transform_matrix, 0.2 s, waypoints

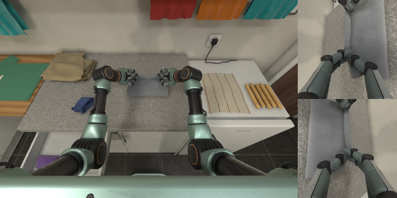R 666 -68 248, 57 49 -66, 76 0 65, 0, tips 0 -5 146, 12 -2 145, -12 9 147. L 667 80 248, 56 -50 -66, -76 1 -65, 0, tips 0 5 145, 12 3 144, -12 -7 147. Base. Head 0 56. Camera 125 0 829, 55 0 -83, 0 -100 0
right matrix: -0.323 0.759 0.565 0.666 0.869 0.001 0.495 -0.068 0.375 0.651 -0.660 0.248; gripper: 0.000; thumb: 0.000 -0.005 0.146; index: 0.012 -0.002 0.145; middle: -0.012 0.009 0.147
left matrix: -0.332 -0.759 0.560 0.667 -0.866 0.009 -0.501 0.080 0.375 -0.651 -0.660 0.248; gripper: 0.000; thumb: 0.000 0.005 0.145; index: 0.012 0.003 0.144; middle: -0.012 -0.007 0.147
base: 0.000 0.000 0.000
head: 0.000 0.980

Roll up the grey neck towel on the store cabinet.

right matrix: -0.321 0.748 0.580 0.672 0.875 0.000 0.484 -0.068 0.362 0.663 -0.655 0.237; thumb: 0.000 0.010 0.137; index: 0.012 -0.011 0.140; middle: -0.012 -0.004 0.141
left matrix: -0.329 -0.749 0.575 0.673 -0.870 0.004 -0.492 0.080 0.366 -0.662 -0.654 0.238; thumb: 0.000 -0.011 0.137; index: 0.012 0.010 0.140; middle: -0.012 0.009 0.140
